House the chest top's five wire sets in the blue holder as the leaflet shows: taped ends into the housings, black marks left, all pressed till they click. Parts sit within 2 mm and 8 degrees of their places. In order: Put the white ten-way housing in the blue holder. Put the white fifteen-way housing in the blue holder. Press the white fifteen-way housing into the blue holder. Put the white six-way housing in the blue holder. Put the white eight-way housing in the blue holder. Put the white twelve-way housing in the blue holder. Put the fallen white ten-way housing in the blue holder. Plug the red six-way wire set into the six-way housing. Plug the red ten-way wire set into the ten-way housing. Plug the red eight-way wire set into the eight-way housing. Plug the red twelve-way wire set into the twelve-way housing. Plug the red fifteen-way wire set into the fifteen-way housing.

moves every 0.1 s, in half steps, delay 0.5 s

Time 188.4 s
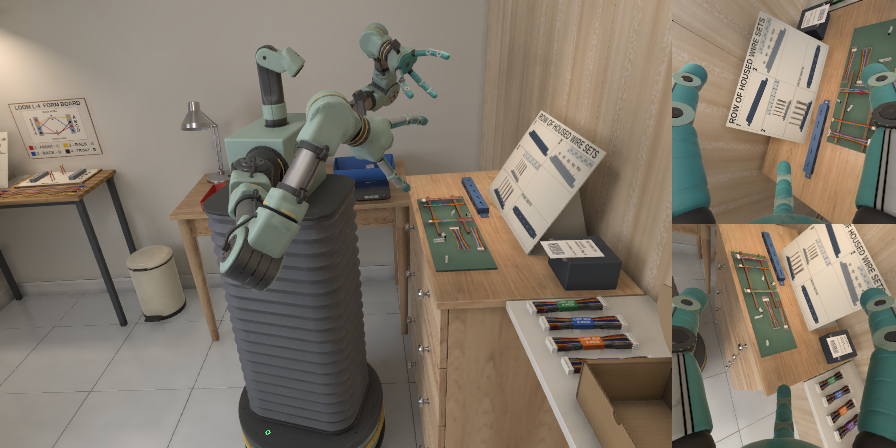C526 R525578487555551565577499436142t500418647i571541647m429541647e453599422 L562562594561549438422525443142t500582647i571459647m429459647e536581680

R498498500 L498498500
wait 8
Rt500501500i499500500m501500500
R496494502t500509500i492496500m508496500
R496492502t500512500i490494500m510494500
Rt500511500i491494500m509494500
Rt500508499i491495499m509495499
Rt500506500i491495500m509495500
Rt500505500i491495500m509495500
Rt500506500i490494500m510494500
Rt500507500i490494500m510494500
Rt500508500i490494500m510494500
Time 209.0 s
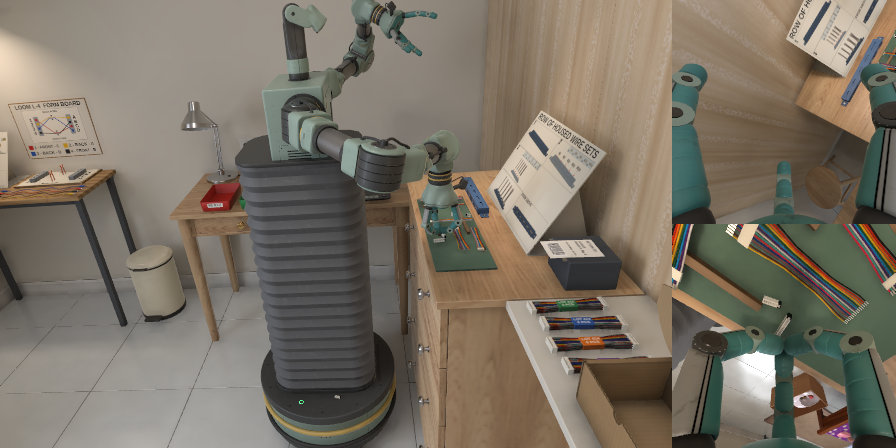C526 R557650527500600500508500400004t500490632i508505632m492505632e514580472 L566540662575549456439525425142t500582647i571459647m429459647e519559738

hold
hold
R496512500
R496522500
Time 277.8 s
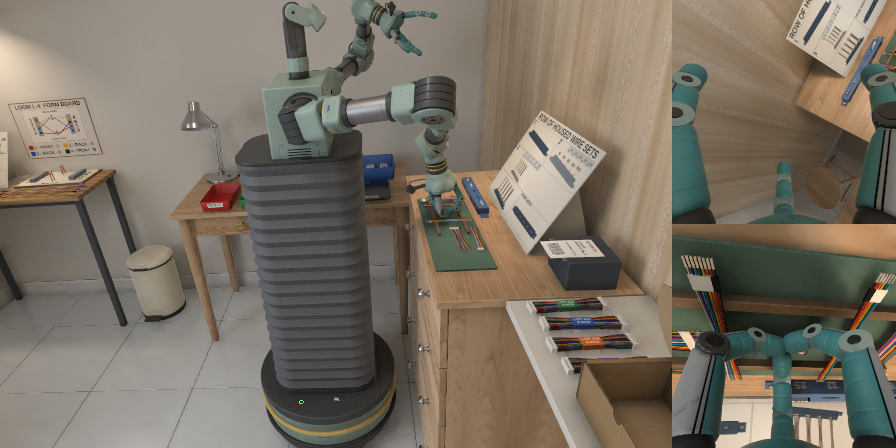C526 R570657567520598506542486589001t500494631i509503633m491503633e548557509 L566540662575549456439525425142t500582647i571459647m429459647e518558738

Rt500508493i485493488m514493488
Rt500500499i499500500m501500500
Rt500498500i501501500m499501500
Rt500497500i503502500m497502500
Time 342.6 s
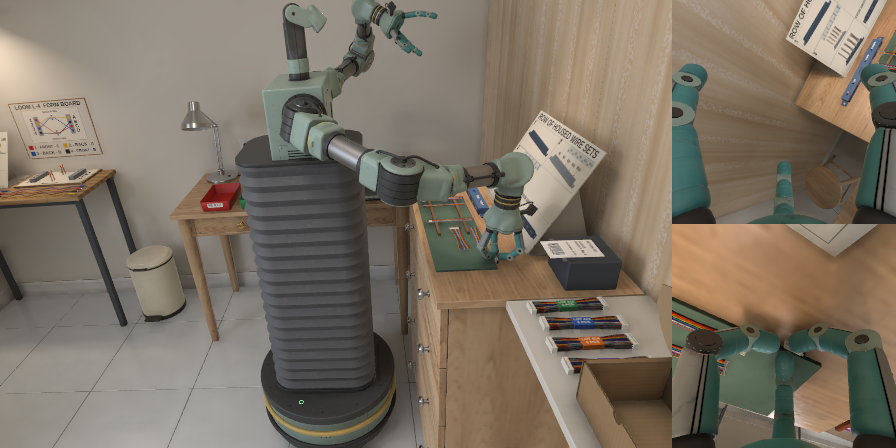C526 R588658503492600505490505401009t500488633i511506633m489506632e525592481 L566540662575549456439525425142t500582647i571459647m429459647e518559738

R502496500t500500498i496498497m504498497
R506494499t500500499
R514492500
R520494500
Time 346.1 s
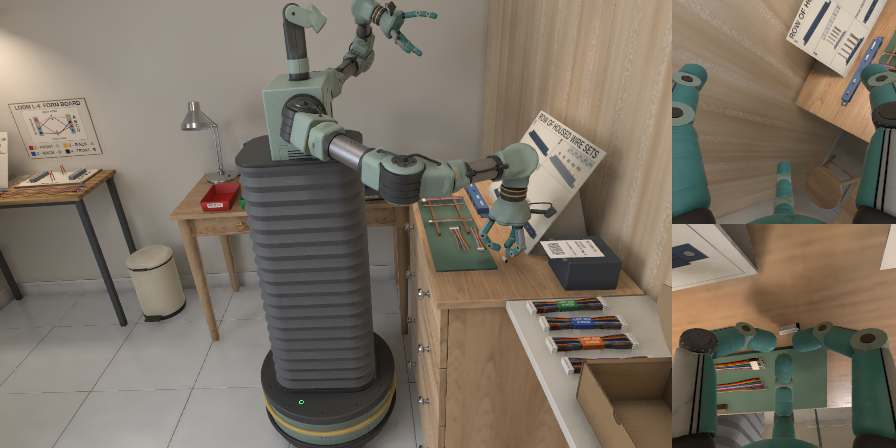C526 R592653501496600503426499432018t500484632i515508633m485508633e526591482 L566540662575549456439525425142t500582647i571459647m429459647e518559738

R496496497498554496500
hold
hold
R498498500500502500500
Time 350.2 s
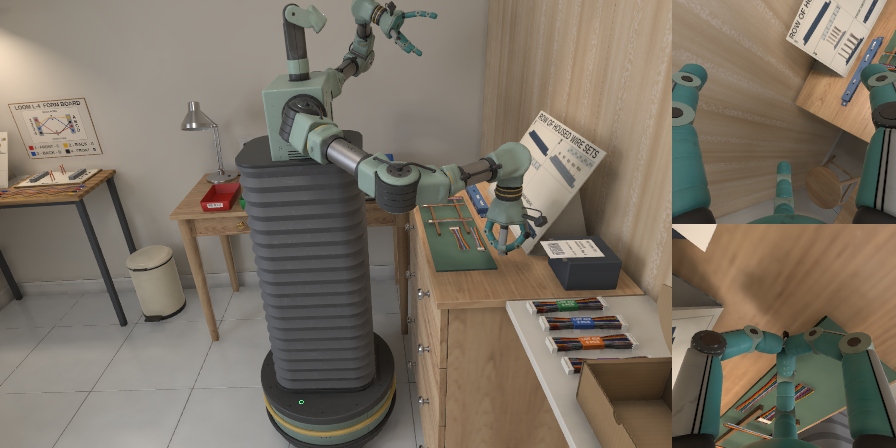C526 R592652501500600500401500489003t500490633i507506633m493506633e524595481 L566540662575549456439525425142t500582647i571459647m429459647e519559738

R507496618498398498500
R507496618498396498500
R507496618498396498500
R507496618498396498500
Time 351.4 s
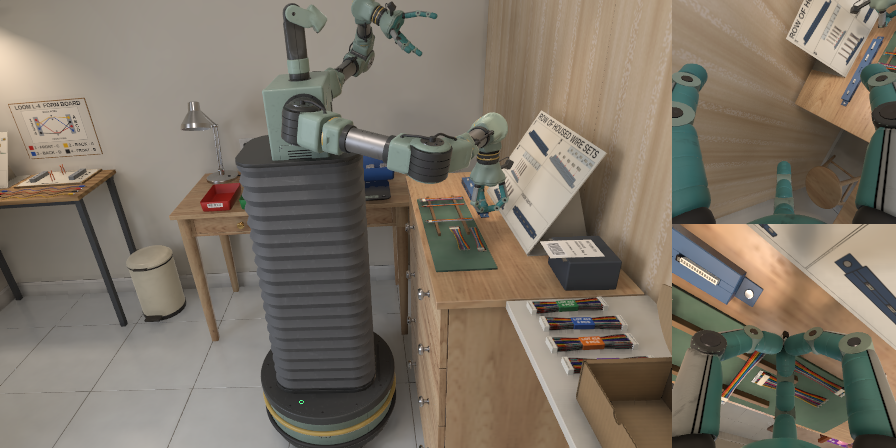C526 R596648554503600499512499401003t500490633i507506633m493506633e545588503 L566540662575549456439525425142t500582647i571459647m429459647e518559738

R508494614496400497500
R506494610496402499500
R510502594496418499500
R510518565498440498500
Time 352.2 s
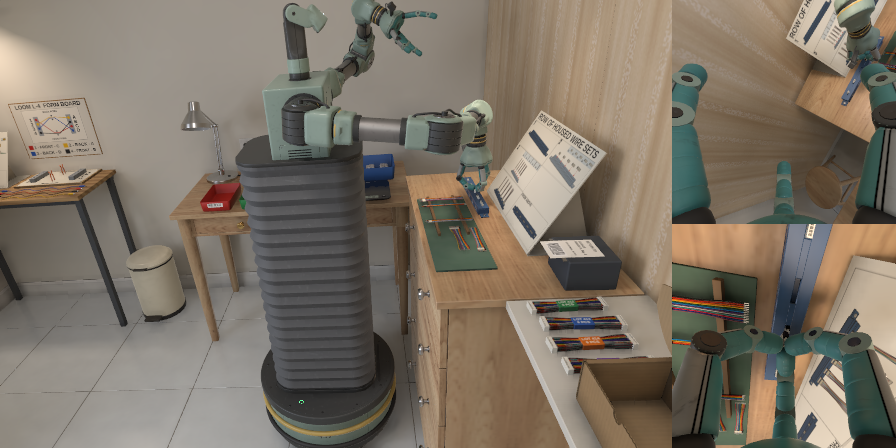C526 R599648591505600499595495468003t500490633i507506633m493506633e557582532 L566540662575549456439525425142t500582647i571459647m429459647e518558738

hold
hold
hold
hold
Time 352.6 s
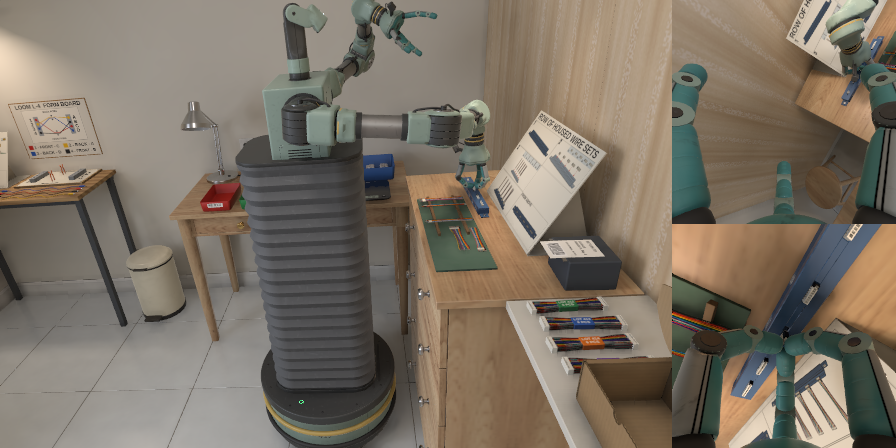C526 R601651600506600499600494494003t500490633i507506633m493506633e559582541 L566540662575549456439525425142t500582647i571459647m429459647e519558738

hold
R498498496
hold
hold
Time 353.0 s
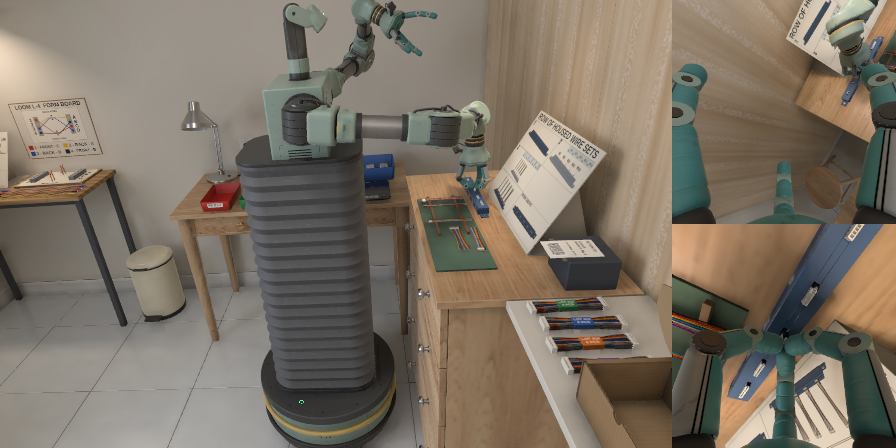C526 R601651600506600499600494495003t500490633i507506633m493506633e559582541 L566540662575549456439525425142t500582647i571459647m429459647e519558738

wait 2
R496500497
R498502496
R498504496
R498506498
R498506498
R496506499
hold
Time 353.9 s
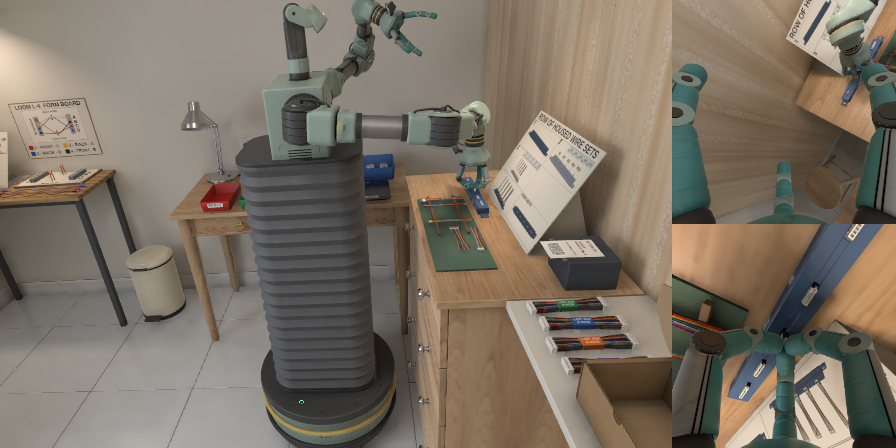C526 R601651600506600499600494495003t500490633i507506633m493506633e559582541 L566540662575549456439525425142t500582647i571459647m429459647e519558738

R496502499
hold
hold
hold
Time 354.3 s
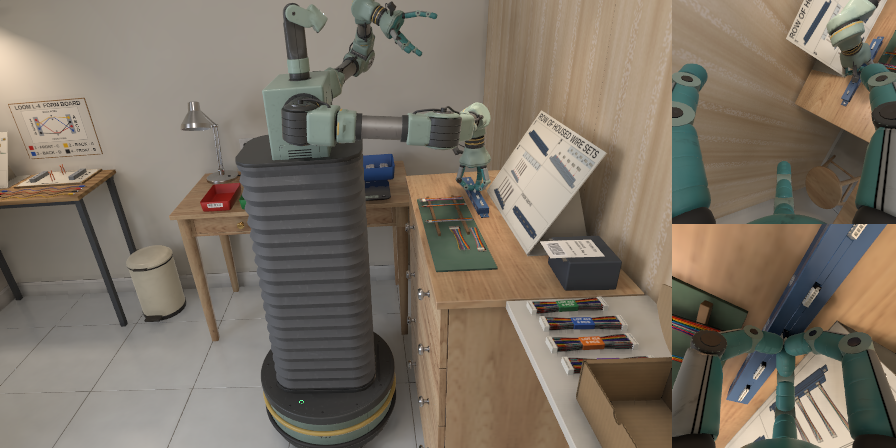C526 R601653600506600499600494495003t500490633i507506633m493506633e559583541 L566540662575549456439525425142t500582647i571459647m429459647e519558738

R498502496501500508500t500508495i491493492m509492492
R500504498501500512500t500513490i485489485m516489485
R498510498501500512500t500517487i481487479m520486479
R498518498
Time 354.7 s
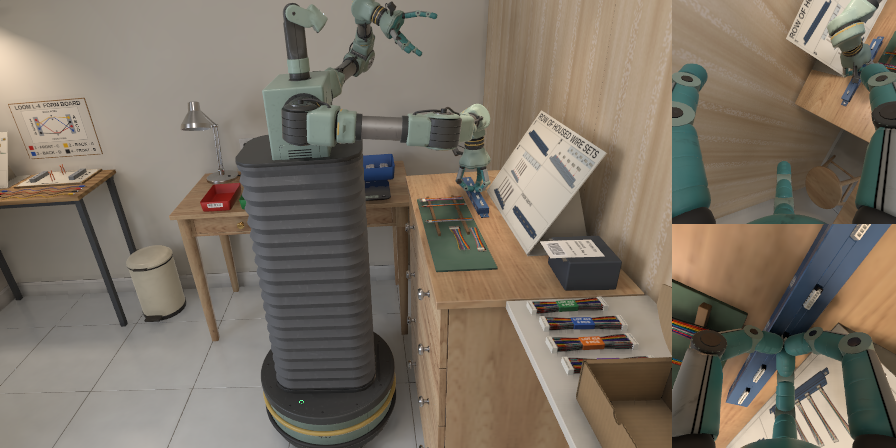C526 R601653600506600499600494495003t500490633i507506633m493506633e559584541 L566540662575549456439525425142t500582647i571459647m429459647e519558738

R498524498m518486480e500524514
R498530496i482486481e500526512
Ri481486481e499524510 L500498498
R498526496498500502500
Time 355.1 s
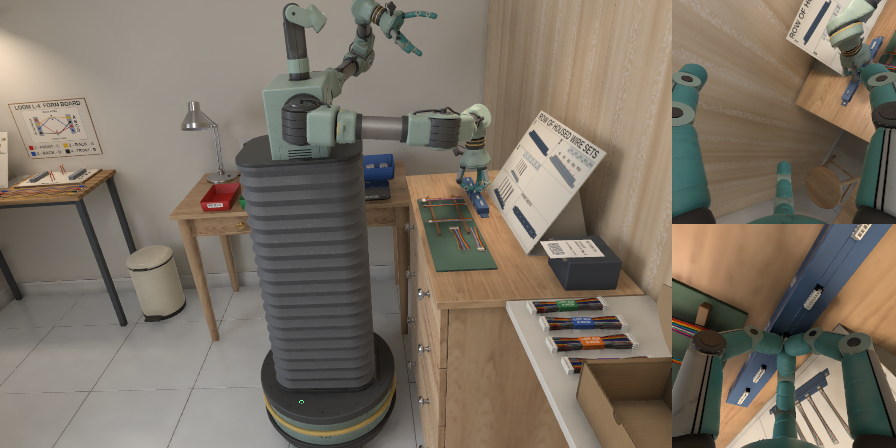C526 R601653600504600500600496495002t500490633i506506633m495506632e559584542 L566540662575549456439525425142t500582647i571459647m429459647e519558738

R498516496
R498506496
R498496496
R498490496
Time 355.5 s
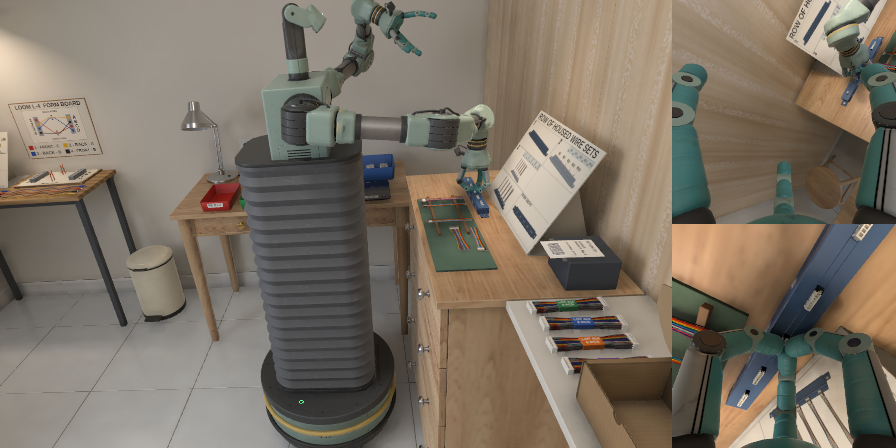C526 R601654600501600500600499495002t500490632i506506632m495506632e559585543 L566540662575549456439525425142t500582647i571459647m429459647e519559738

R498488496
hold
hold
Rt500517487i481487480
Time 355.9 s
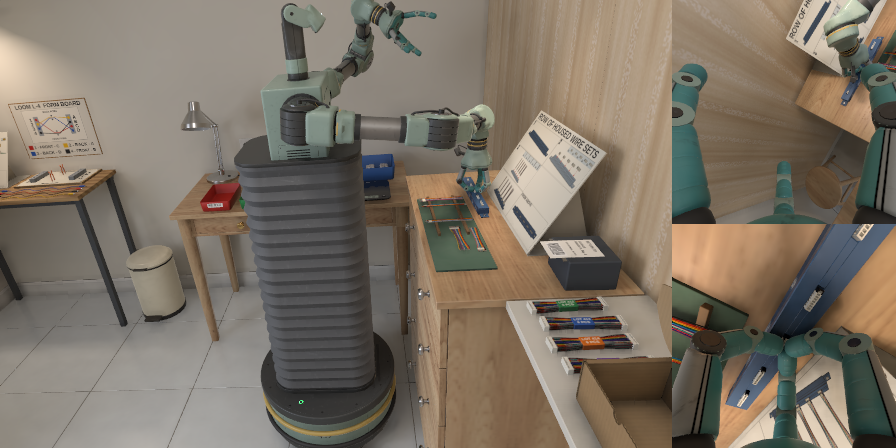C526 R601654600501600500600499495002t500490632i506506632m495506632e559585544 L566540662575549456439525425142t500582647i571459647m429459647e519559738

hold
hold
Rt500513490i485489485m514489485
Rt500505497i494496496m505496496
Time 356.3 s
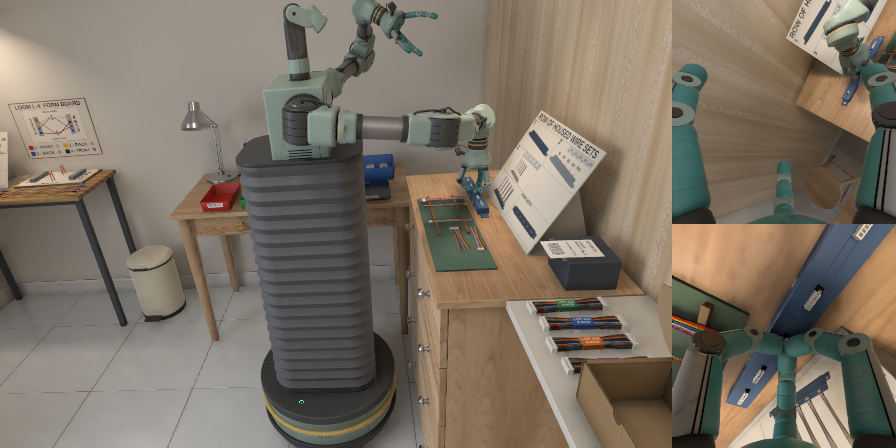C526 R601654600500600499600500495002t500490632i506506633m496506632e559584543 L567540662575549456439525425142t500582647i571459647m429459647e519559738

Rt500499500i501500500m499500500
Rt500498500i502501500m498501500
Rt500497499i503503500m497503500
R496498499t500495500i504504500m495504500
Rt500492500i508504500m491504500
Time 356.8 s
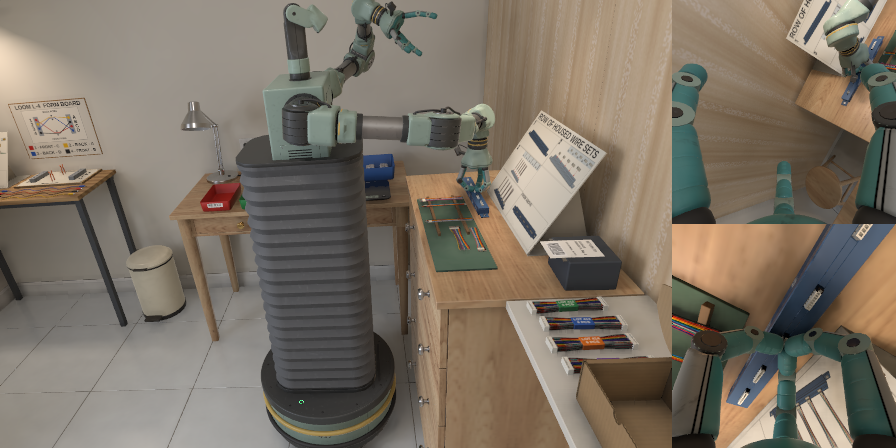C526 R601654600500600499600500495002t500490633i506506633m496506633e559584543 L566540662575549456439525425142t500582647i571459647m429459647e519558738

Rt500494500
Ri505501500m494501500
Rm497500500
Ri501499499
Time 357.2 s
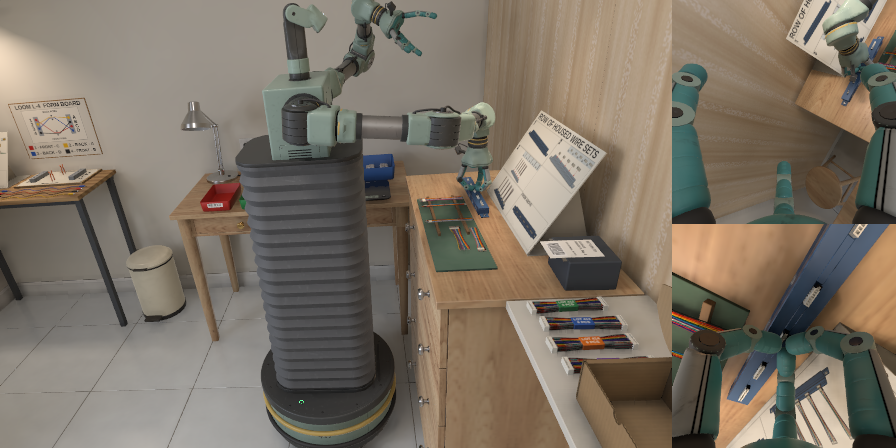C526 R601653599500600499600500495006t500488633i508507633m493507633e559583543 L566540662575549456439525425142t500582647i571459647m429459647e519558738

hold
R498496498
R498494498
R496490499
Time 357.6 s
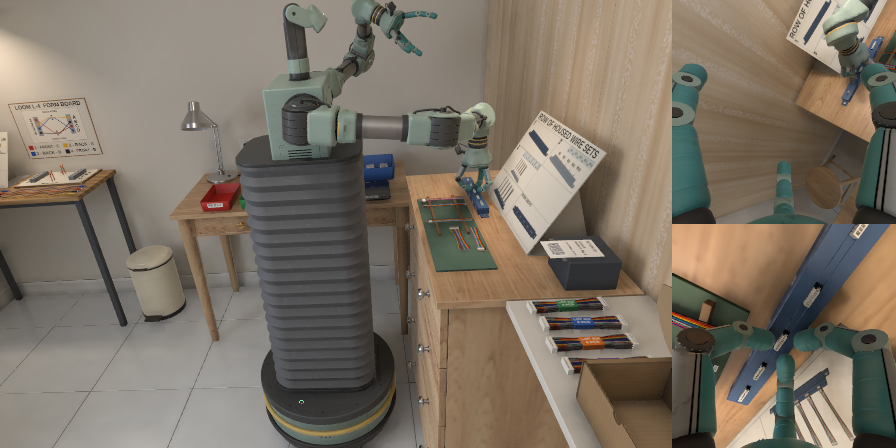C526 R601653599500600499600500495021t500481633i515510633m485510633e559583543 L566540662575549456439525425142t500582647i571459647m429459647e519558738

R486472498
R471454494500506500500
R448446484502532500500e497482458
R428450473502562500500e493492440
R415460462502586500500e487508429
R408466457500596500500e483512426
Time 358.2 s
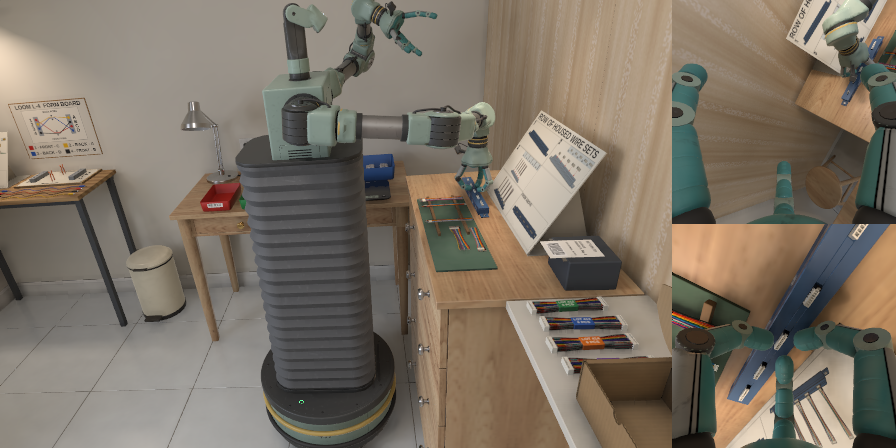C526 R601652600500600499600500495022t500481633i516509632m484510633e559583543 L566540662575549456439525425142t500582647i571459647m429459647e519558738

R408468455500600500500e481516432
R408468455500602500500e480518436
R406470457500602502500
R406470455500602502500
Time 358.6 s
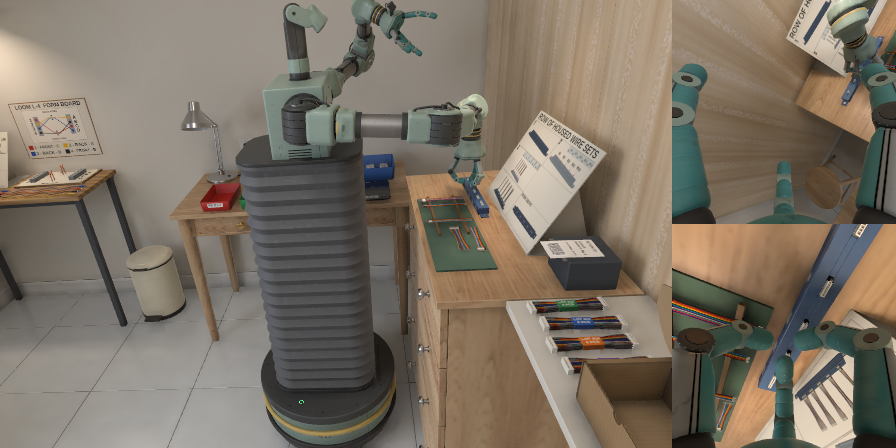C526 R593645597500600500597500476022t500481633i516509632m484510633e559580537 L566540662575549456439525425142t500582647i571459647m429459647e519558738

R406470455500600502500
R408470455500600500500
R414472460500592500500e479526460
R427476465500578500500
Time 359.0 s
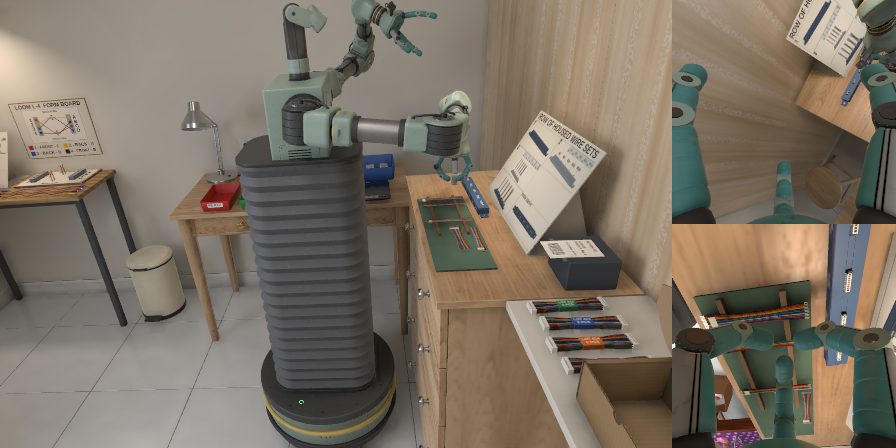C526 R579640591501600500571499430022t500481633i516509632m484510633e556582525 L566540662575549456439525425142t500582647i571459647m429459647e518558738

R449484476500554502500
hold
hold
hold
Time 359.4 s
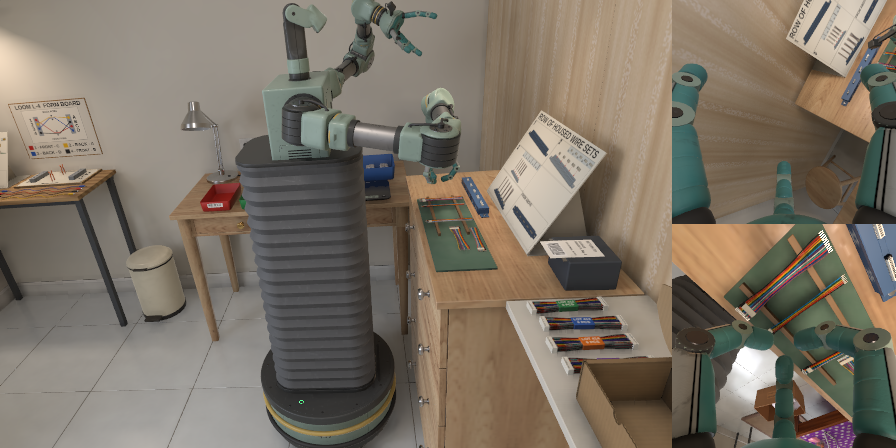C526 R565636584501600500525500403022t500481633i516509632m484510633e552585516 L566540662575549456439525425142t500582647i571459647m429459647e518559738

hold
hold
Rt500498502i502502502m498501502
Rt500484511i514508511m486507511
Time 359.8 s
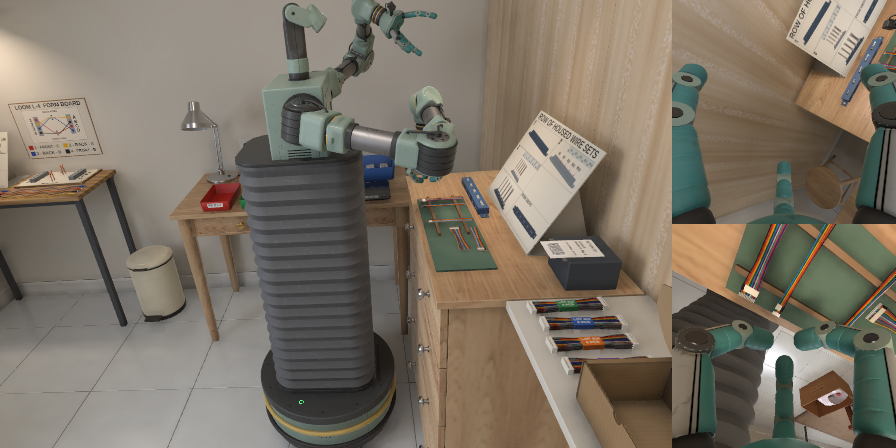C526 R557633580500600500495500400022t500481633i516509632m484510633e550588512 L566540662575549456439525425142t500582647i571459647m429459647e518559738

Rt500465516i534519517m466519517
Rt500448512i547527512m453527512
Rt500457504i542524503m459524503
Rt500470497
Rt500487497
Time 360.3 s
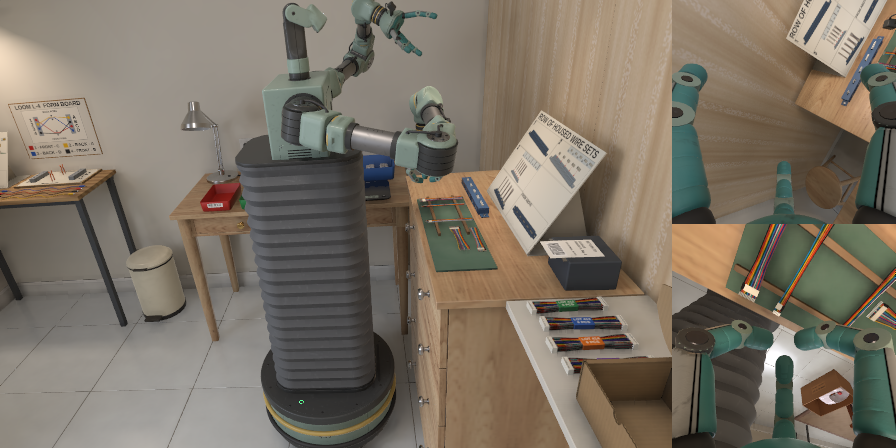C526 R557633580500600500495500400025t500480634i517510634m483510634e550588512 L566540662575549456439525425142t500582647i571459647m429459647e518559738

Ri503502499
hold
R498508498t500512500i493496500m506496499 Lt500492500i493504500m507504500
R498528498t500515500i490494500m510494499 Lt500488500i489506500m511506500
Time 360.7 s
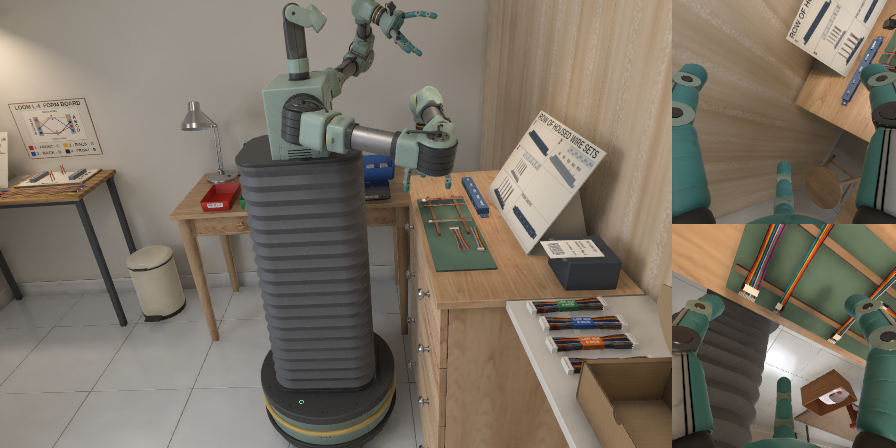C526 R557633580500600500495500400133t500427649i565537648m435537649e550588512 L566540662575549456439525425142t500582647i571459647m429459647e518559738

R498546498t500512500i490495500 Lt500489500i490506500m510506500
R498554498t500507499i491495499m509495499 Lt500491500i491505500m509505500
R498546498t500504500i491495500m510494500 Lt500494500i490506500m510506500
R498528498t500505500i491494500m511494500 Lt500495500i490506500m510506500
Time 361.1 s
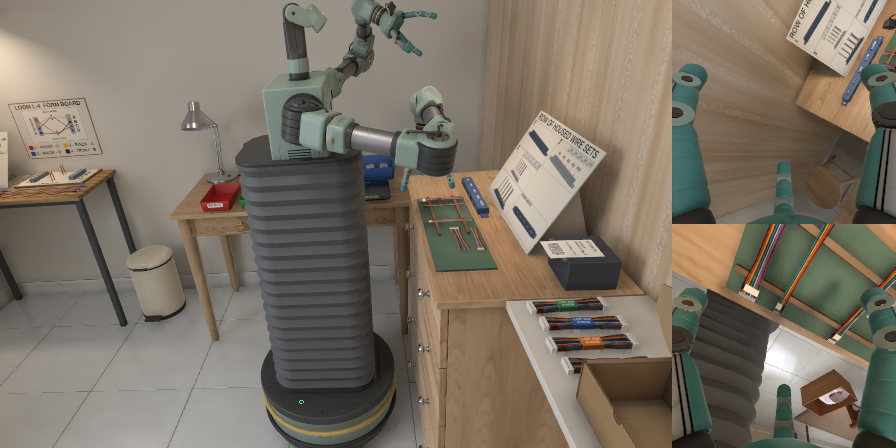C526 R557633580500600500495500400142t500418646i571541647m430541647e550588512 L566540662575549456439525425142t500582647i571459647m429459647e518559738

R498512498t500505500i490494500m511494500 Lt500495500i491505500m509505500
Rt500507500i490494500m511494500 Lt500493500i490506500m510506500
Rt500507500i490494500m511494500 Lt500492500i490506500m510506500
Rt500508500i490494500m511494500 Lt500492500i490506500m510506500
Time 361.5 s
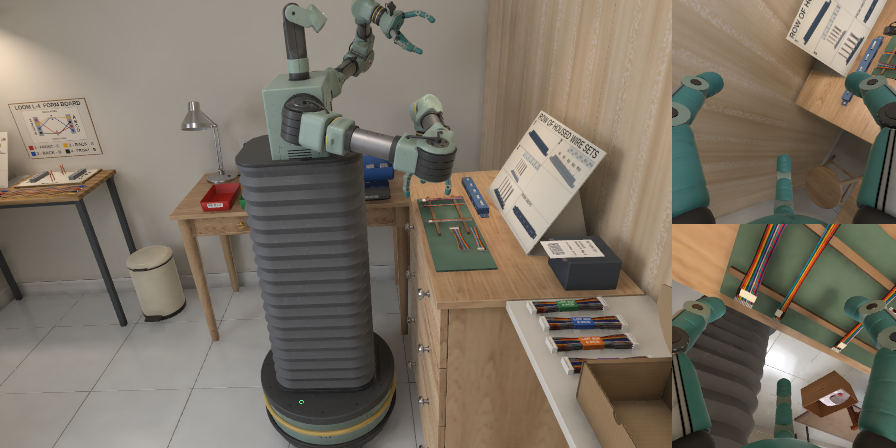C526 R557640580500600500495500400117t500434646i558533647m442533646e549592512 L566540662575549456439525425118t500568647i558466647m442466647e518559738

Rt500508500i490494500m510494500 Lt500492500i490506500m510506500
Rt500508500i490494500m510494500 Lt500492500i490506500m510506500
Rt500508500i489494500m510494500 L496496497t500491500i489506500m511506500
Rt500512500i489494500m510494500 L493494495t500489500i489506500m511506500
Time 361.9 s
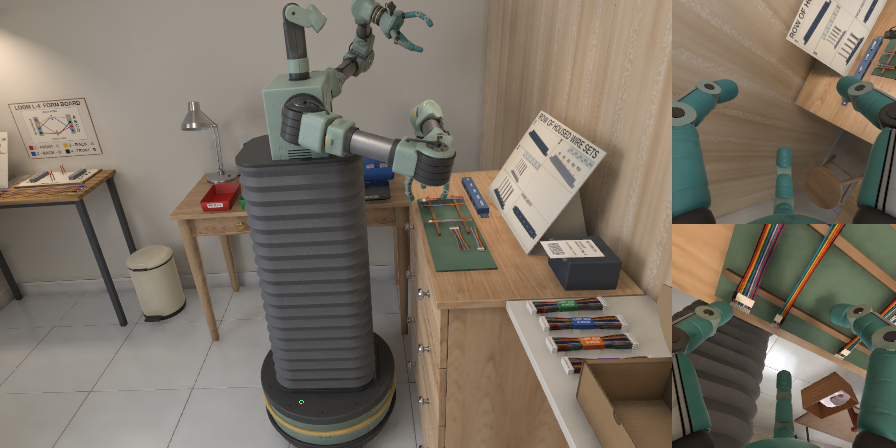C526 R557643580500600500495500400093t500441647i546526647m455526646e548594512 L566540662575549456439525425095t500560647i546473647m454473647e518559738

Rt500512500i489494500m510494500 Lt500488500i489506500m511506500
Rt500512500i489494500m510494500 Lt500488500i489506500m511506500
Rt500512500i489494500m510494500 Lt500487500i495503500m505503500
Rt500512500i495497500m504497500 Lt500487499i495503499m505503499
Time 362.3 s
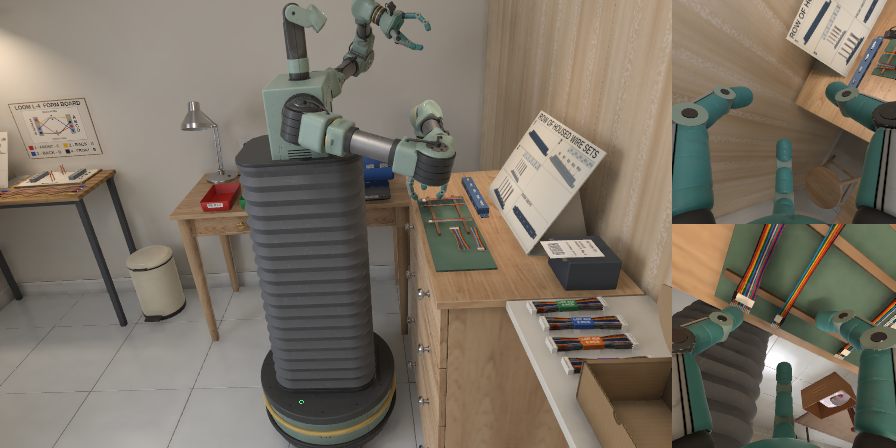C526 R557643580500600500495500400069t500451647i535520647m467519647e548595512 L566540662575549456439525425070t500550647i534480647m466480647e518559738

Rt500512500i495497500m504497500 Lt500489499i498501499
Rt500509500i498499499m501500500 Lt500491497i485509494m515509494
Rt500505498i489494496m510494496 Lt500496500i499501500m501501500
Rt500503500i499499500m502499500 Lt500493498i491506496m509505496
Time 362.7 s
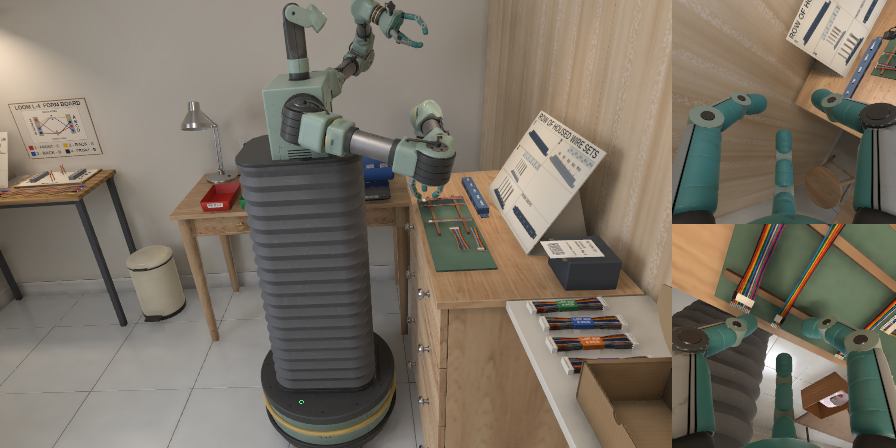C526 R557643580500600500495500400041t500465647i522513647m479512647e548594512 L566539662575549456439525425042t500536647i522487647m478487647e519558738

Rt500506498i493496497m507496497 Lt500484493i484509490m516509490
Rt500514494i486492491m514492491 Lt500499500i500499500m499500500
Rt500501500i500500499m501500500 L498498496t500506503i510494505m490494505
Rt500497502i507504503m493504503 Li512492506m488492506
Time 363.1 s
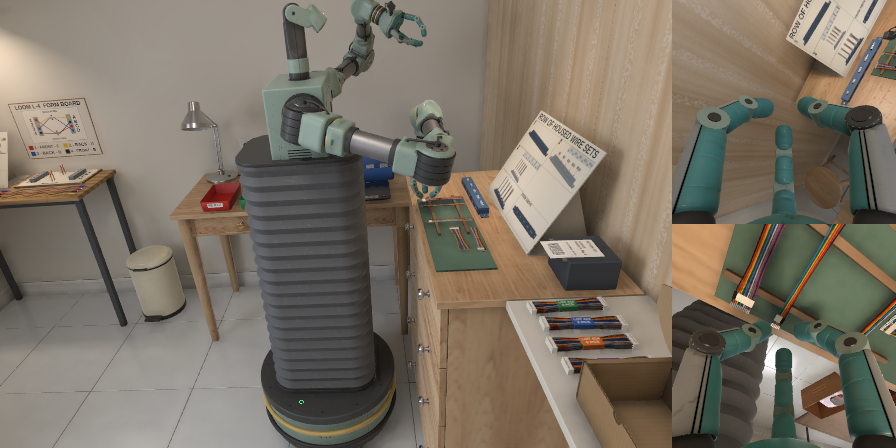C526 R557643580500600500495500400024t500479647i516509647m483509647e548594512 L566539662575549456439525425020t500522645i514492645m486492645e519558738

Ri509506505m491506505
hold
Rt500499501
R498506496
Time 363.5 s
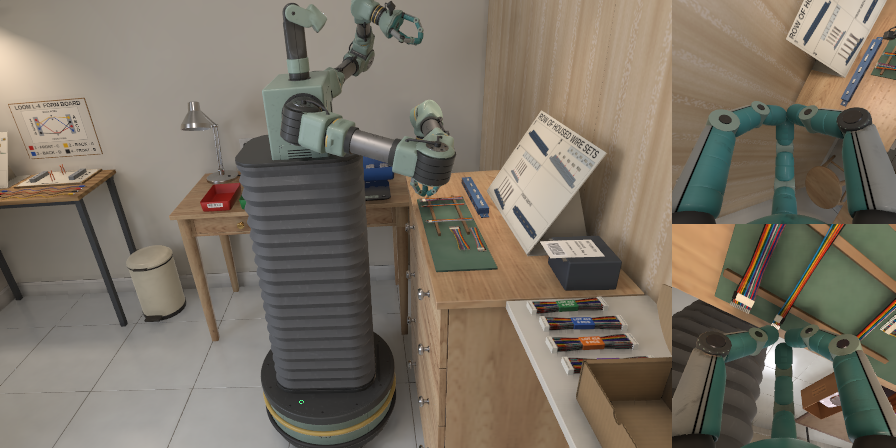C526 R557643580500600500495500400001t500488643i506503642m494503642e548594512 L566539662575549456439525425006t500514643i508496642m492496642e519558738

R498520496
R498530496
R498534496
R498530498
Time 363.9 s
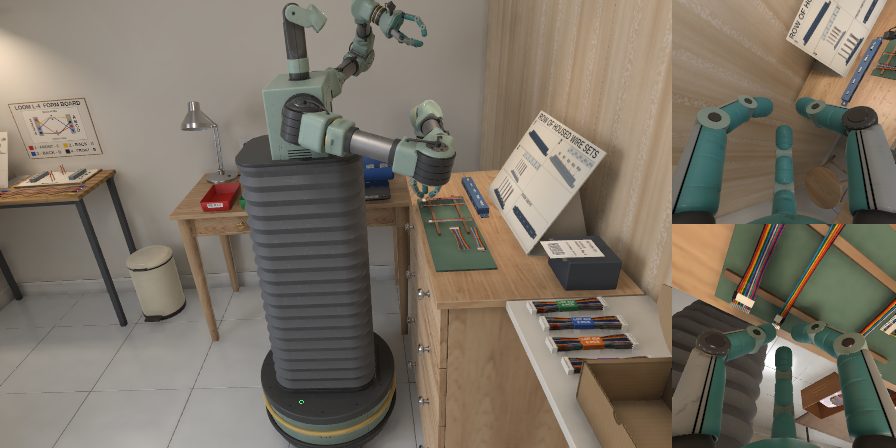C526 R557643580500600500495500400019t500483646i515508646m485508646e548594512 L566540662575549456439525425026t500522646i518490646m482490646e519558738

R498524498
R498520498
R498518498
R498514498
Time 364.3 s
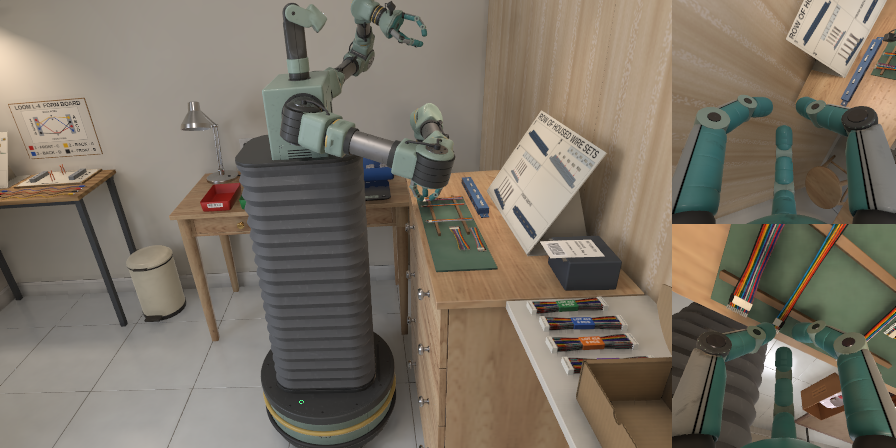C526 R557646580500600500495500400020t500482647i515509646m485508647e548596511 L566540662575549456439525425026t500522646i518490646m482490646e519558738

R498508498
hold
hold
Rt500505500i496498500m504498500
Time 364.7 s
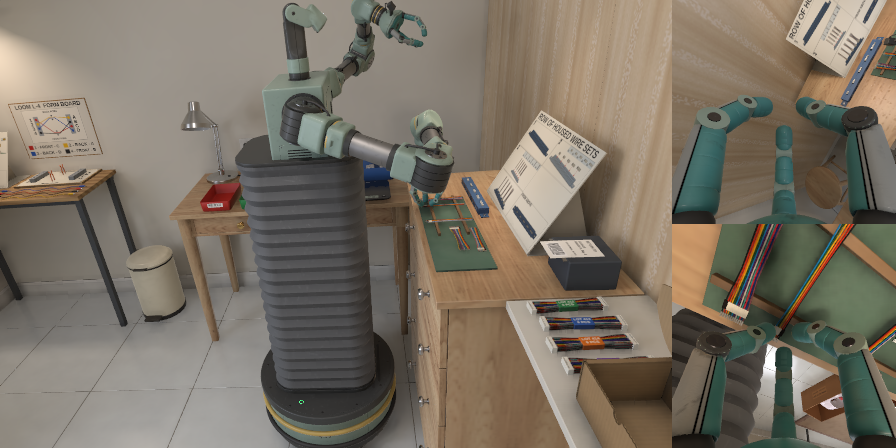C526 R557650580500600500495500400020t500482647i515509647m485509647e547599511 L566540662575549456439525425026t500522646i518490646m482490646e519558738

hold
Rt500505500m505498500
Rt500505500i496498500m505498500
Rt500505500i496498500m505497500
Rt500506500i496498500m505497500
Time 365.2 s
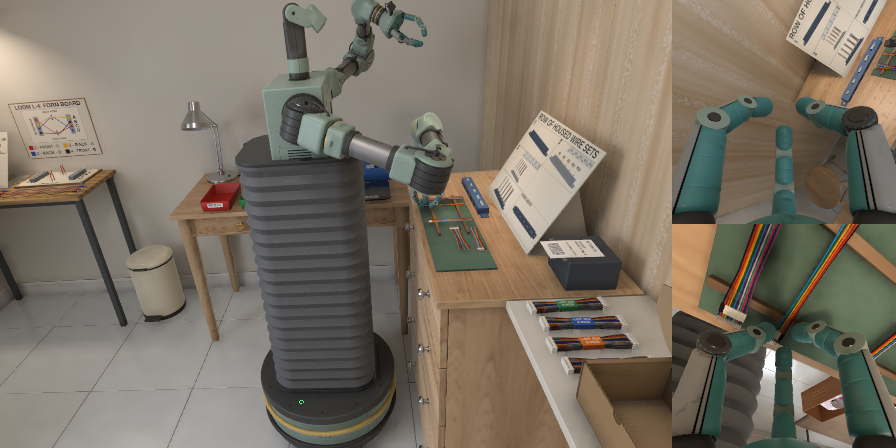C526 R557652580500600500495500400020t500482647i515509646m485509647e546600511 L566540662575549456439525425026t500522646i518490646m482490646e519558738

Rt500506500i496497500m505497500
Rt500501499i496497500m500499499
Rt500503498i497498498m504497498
Rt500504497i496497497m505497497
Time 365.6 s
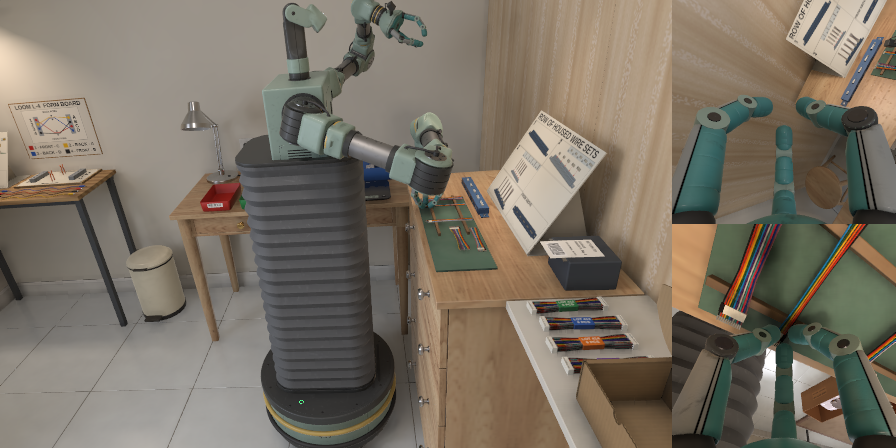C526 R557652580500600500495500400010t500488647i511507646m489507647e546600511 L566540662575549456439525425026t500522646i518490646m482490646e519558738

R498496498
R498488498t500505498
R498478498e504494503
R498464498e506484503
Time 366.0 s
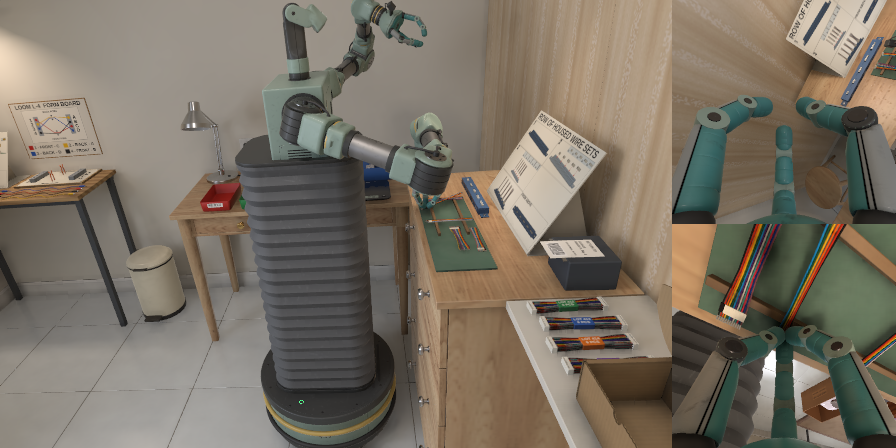C526 R557652580500600500495500400001t500492648i508505647m493505648e546600511 L566540662575549456439525425026t500522646i518490646m482490646e519558738

R498456498502494498500e506480499
R502456498510478497500
R506464497519460494500 L497500494498500502500
R509474495529442490500 L498522482494500513500
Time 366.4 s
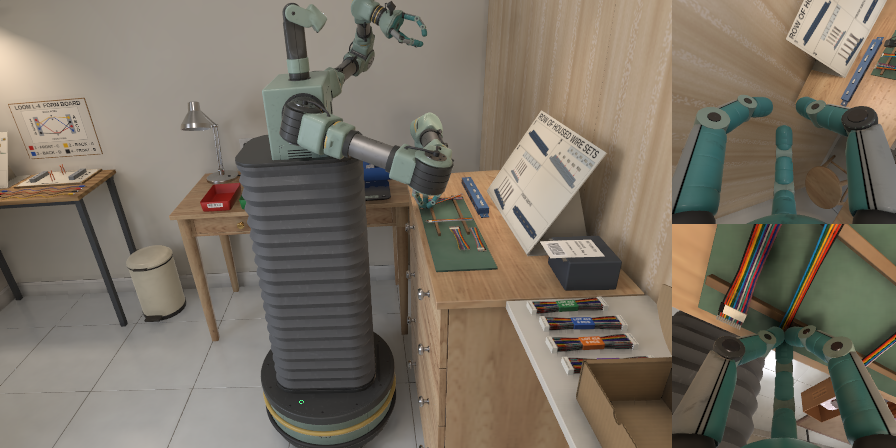C526 R557652580500600500495500400000t500492647i508505647m494504647e546600511 L566540662575549456439525425026t500522646i518490646m482490646e519558738

R509480495534432486500 L501546464487500528500
R511484495538426481500 L505578443480500547500
R512488497539426475500 L509602428475500560500
R512488497539426471500 L510622418471498572500
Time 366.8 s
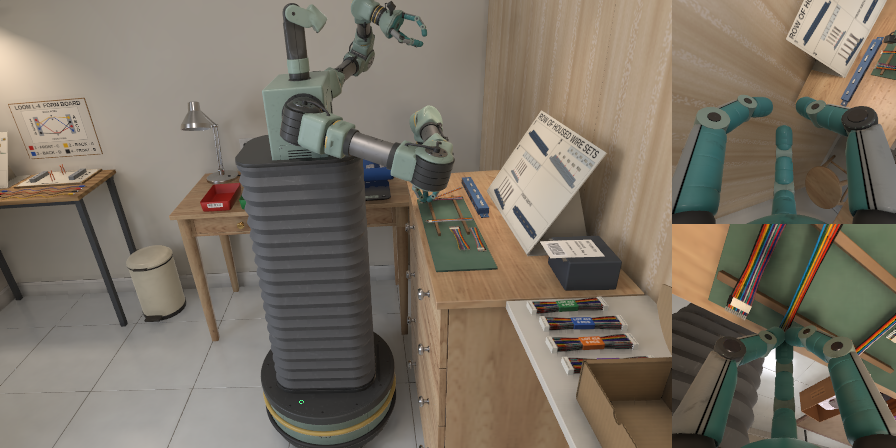C526 R557646580501600501498501400000t500492647i508505647m494504647e547597511 L566539662575549456439525425026t500522646i518490646m482490646e519558738

R512490497538426467500e440532443 L511634414470496580500
R512488497535428461500 L511640408470494584500
R512488499535430457500 L511644408472494586500
R512488499534432453500 L512644406475494588500
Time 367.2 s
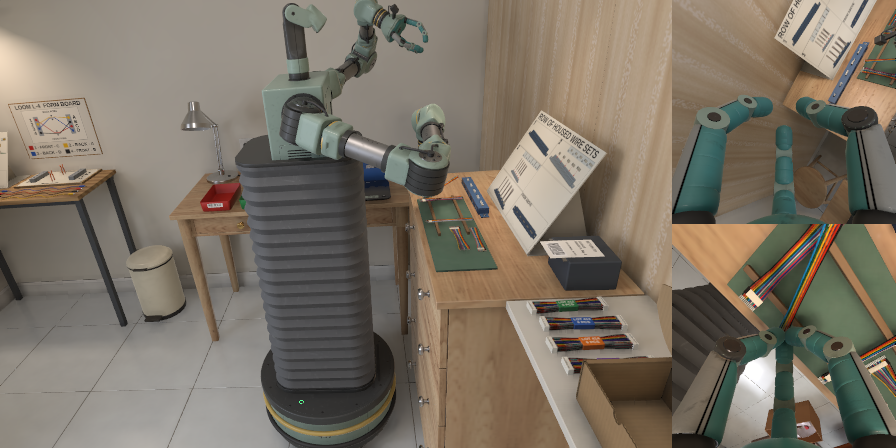C526 R559643580504598518531516406000t500492647i508505647m494504647e542597502 L566545658569555453437514424026t500522646i518489646m482490646e522560737

R512488499534434451500 L510644406477492588500e558618428
R512490497534436447500 L513644408481492587500
R512490497532444448500 L511640408484492583500
R508492497523460461500 L505628413488494568500
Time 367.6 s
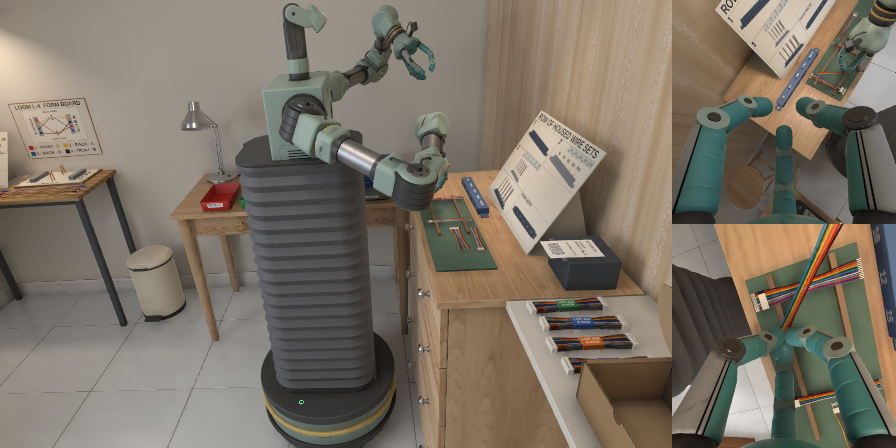C526 R562641581507591540568525432000t500492647i508505647m494504647e533601493 L568566645544570443440475424026t500522646i518489646m482490646e532570730

R504494500 L498610420492496549500
L491586431
L489564445
L492538465
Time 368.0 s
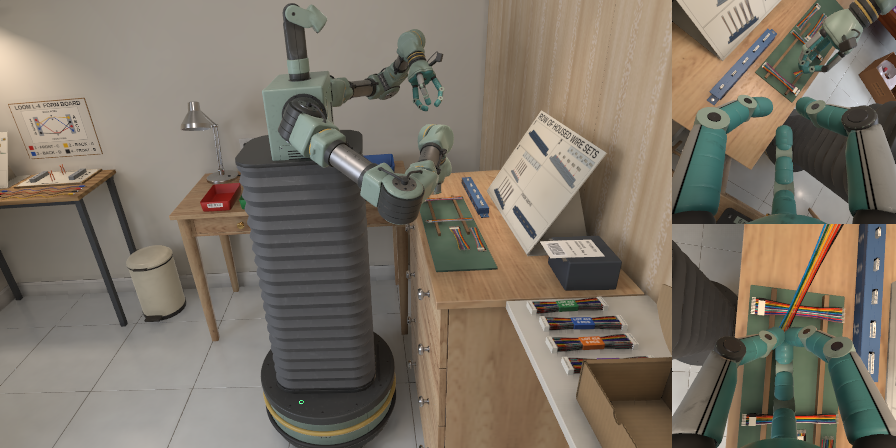C526 R564639581510579560593514465000t500492647i508505647m494504647e524605486 L569589630511575434464441427026t500522646i518489646m482490646e542587720

L494516483500500500500
hold
hold
L498498500
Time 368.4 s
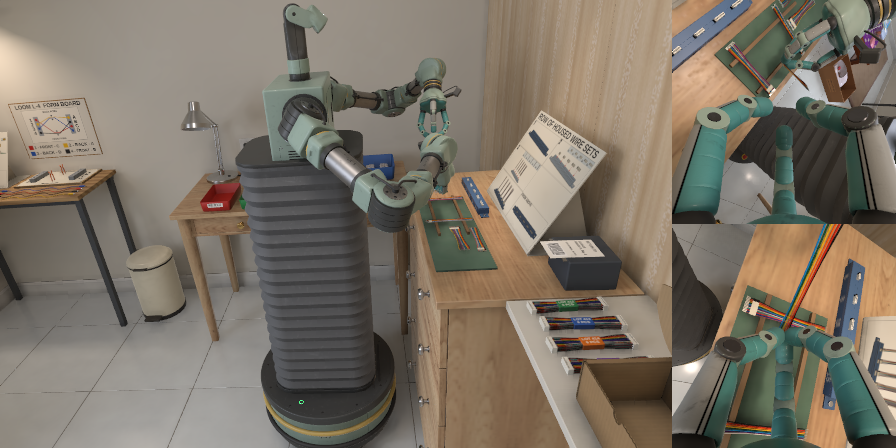C526 R565638581512571570599500483000t500492647i508505647m494504647e519607483 L570608616489571430487429430026t500522646i518489646m482490646e546602710

hold
hold
hold
R499498504 L499498504
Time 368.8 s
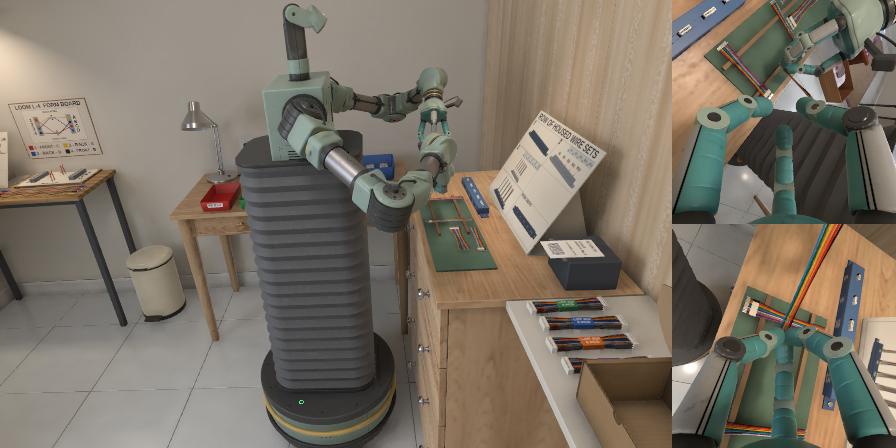C526 R565638581512571570599500483000t500492647i508505647m494504647e519607483 L569613612488571430488429430026t500522646i518489646m482490646e546605707

hold
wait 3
R496496500 L496498499502498498500
L484496484511494493500
L470492469522486485500
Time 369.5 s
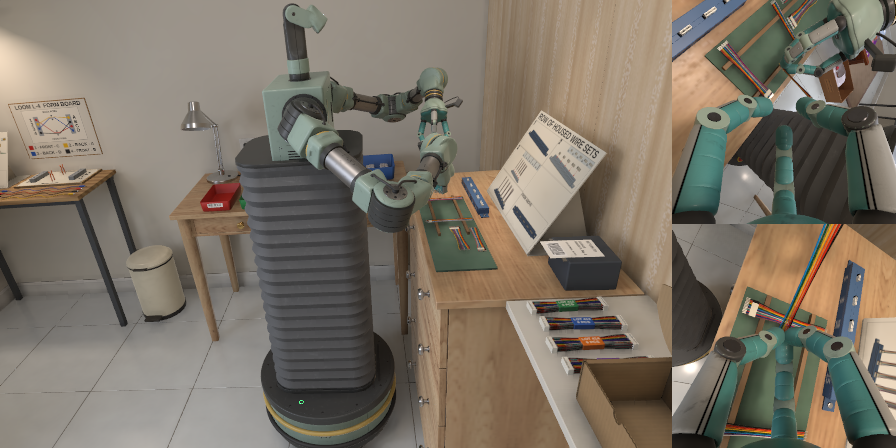C526 R565638582512571570599500483000t500492647i508505647m494504647e519607483 L569613612488571430488429430026t500522646i518489646m482490646e546605707

L460490455532482478500
L458490451533478476500
L466500452528482478500
L477512459520486483500
L488526467
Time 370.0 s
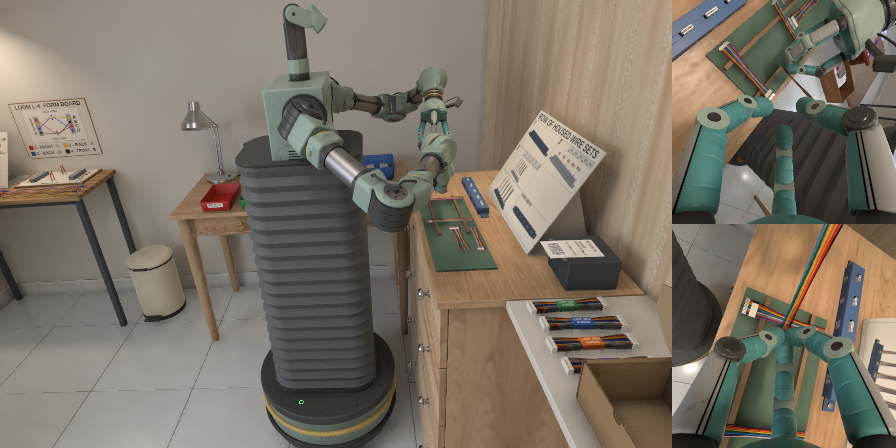C526 R565638582512571570599500483000t500492647i508505647m494504647e519607483 L569614612489572431488430429026t500522646i518489646m482490646e546605707

L495532474
L498526484
R498498502
hold
